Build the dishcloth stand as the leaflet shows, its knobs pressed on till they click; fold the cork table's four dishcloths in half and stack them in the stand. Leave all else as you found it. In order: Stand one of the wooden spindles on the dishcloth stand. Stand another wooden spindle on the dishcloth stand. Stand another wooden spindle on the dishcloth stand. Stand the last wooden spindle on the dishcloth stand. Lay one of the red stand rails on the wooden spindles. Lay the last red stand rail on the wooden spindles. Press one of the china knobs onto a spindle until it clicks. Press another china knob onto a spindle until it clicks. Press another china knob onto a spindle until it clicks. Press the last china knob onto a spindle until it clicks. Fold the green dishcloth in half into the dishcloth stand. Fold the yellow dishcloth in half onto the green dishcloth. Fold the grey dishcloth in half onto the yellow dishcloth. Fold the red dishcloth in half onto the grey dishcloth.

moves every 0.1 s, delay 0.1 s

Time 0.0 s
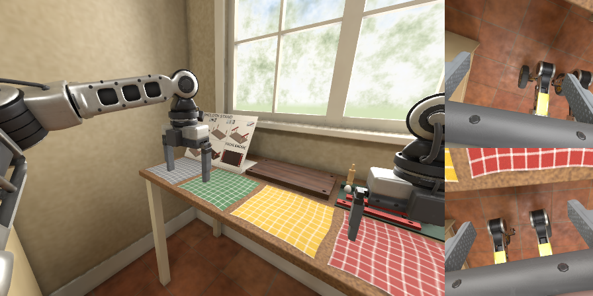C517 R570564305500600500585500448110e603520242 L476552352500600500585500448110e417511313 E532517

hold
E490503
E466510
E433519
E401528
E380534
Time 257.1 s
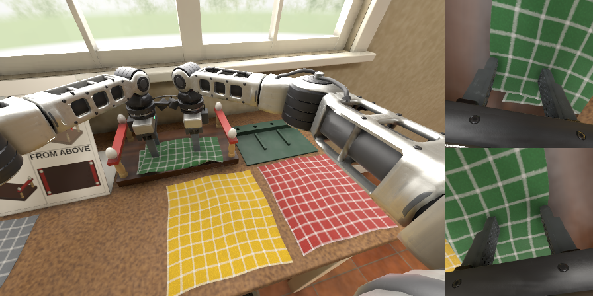C542 R477597358500600499485501599050e538540320 L445597351500600500524500403050e422537283 E482542

hold
hold
hold
R500504499500500500497 L500504501500500500497
hold
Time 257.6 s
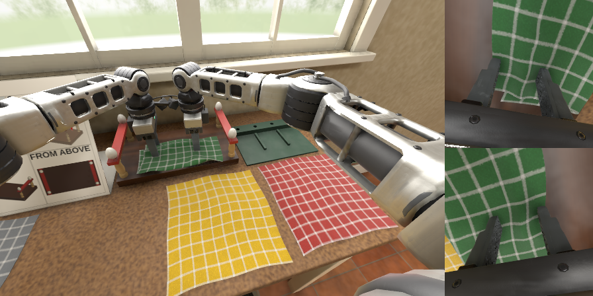C542 R477597358500600499485501599041e538540320 L445597351500600500524500403041e422537283 E482542

R500504500499500500495 L500504500500500500495
hold
R500504500499500499496 L499504501499500500497
hold
R500504500499500500496 L500504500500500500495
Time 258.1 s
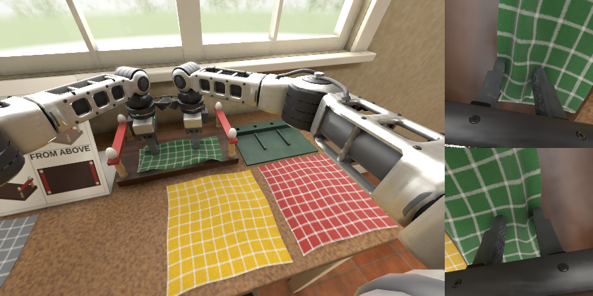C542 R477597358500600498485502599033e538540320 L445597351500600499524499403034e423537283 E482542

hold
hold
hold
hold
R500504500500500500494 L500504500500500499494
hold
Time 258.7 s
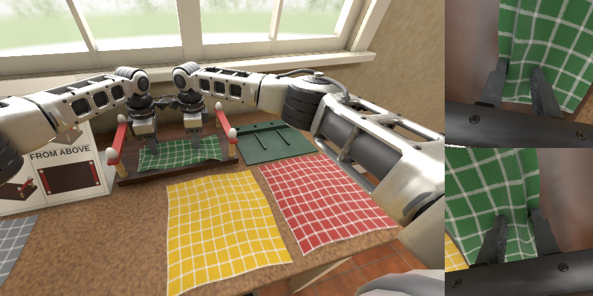C542 R477597357500600498485502599023e538540320 L445597351501600499524499403024e422537283 E482542

hold
R500504501500500500496 L500504500499500500497
hold
L500504500
hold
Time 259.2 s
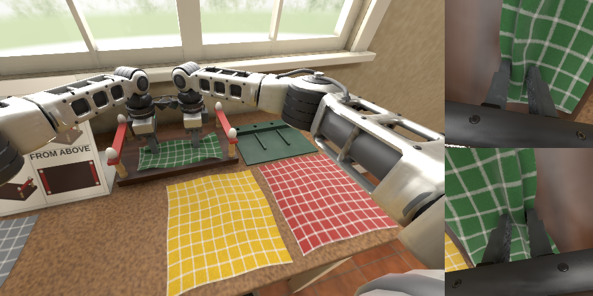C542 R477597357500600498485502599019e538540320 L445597351501600499524499403021e422537283 E482542

R500504501500500500496 L500504500500501500494
hold
hold
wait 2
R500501501 L500501501
hold
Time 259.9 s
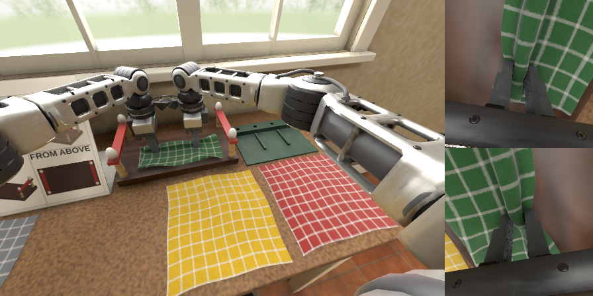C543 R477597358500600498485502599016e538540320 L445597351501600499524499403016e423537283 E482542

L500501500
R500501500
hold
hold
R500503500499500500500 L500503500
R500504500499500500506 L500504500500500500504
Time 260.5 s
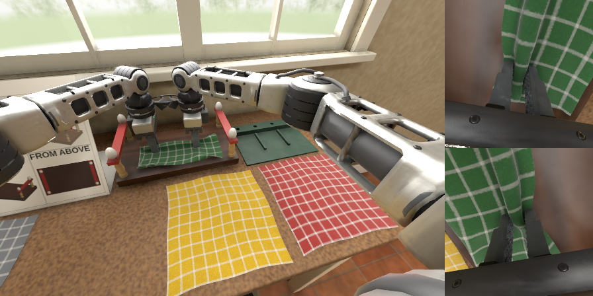C543 R477597357500600498485502599016e538540320 L445597351501600499524499403016e423537283 E482542

R500505500 L500505499
R500505500500500500509 L501505499499500500506
L501505498
R500505501500500500507 L501505497500500500504
L501505497500500500500
